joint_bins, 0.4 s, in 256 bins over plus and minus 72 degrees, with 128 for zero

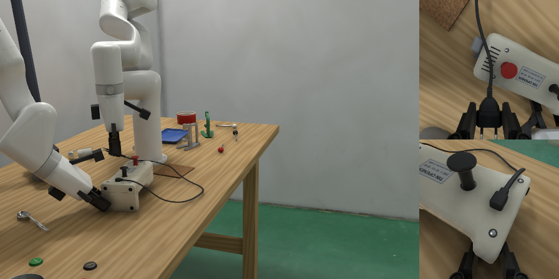R joints 47 16 3 139 133 24 -156, 347 45 32, 18 68 -71, 97 -25 0, 30. L joints 19 -41 29 164 22 56 100, 238 140 139, 0 0 -100, 94 -33 0, 34. Camera 1381 -298 502, -80 53 -28, 56 83 -2

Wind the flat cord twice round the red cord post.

128 128 128 128 128 128 128 0 107 141 143 117 132 124 178 0
